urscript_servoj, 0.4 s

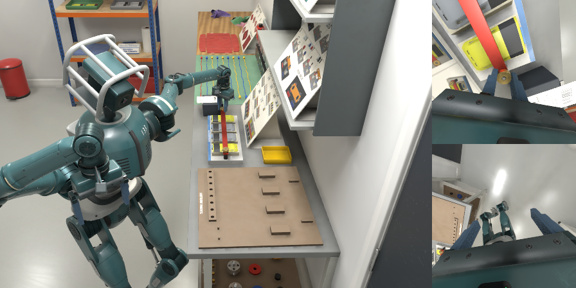R joints 150 58 -111 100 -53 115 -118, 348 -306 403, 0 0 -100, -30 -96 0, 110. L joints 94 127 -96 55 -91 87 -160, -46 781 79, -1 1 -100, -100 -2 1, 27. Torso joints 393. Base. Camera 998 -727 1094, -48 67 -56, 81 59 1
servoj([2.6191, 1.0062, -1.9306, 1.7384, -0.9298, 2.0075, -2.0642]) # right
rq_move(0) # right
servoj([1.6445, 2.2142, -1.6670, 0.9600, -1.5928, 1.5118, -2.8007]) # left
rq_move(192) # left
set_torso([0.393])
set_base([0.000, 0.000, 0.0000])

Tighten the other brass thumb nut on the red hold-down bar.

servoj([2.6175, 1.0062, -1.9314, 1.7403, -0.9304, 2.0056, -2.0630]) # right
servoj([1.6466, 2.2083, -1.6690, 0.9563, -1.6010, 1.5071, -2.8173]) # left
rq_move(159) # left
set_base([0.000, 0.000, -0.0002])
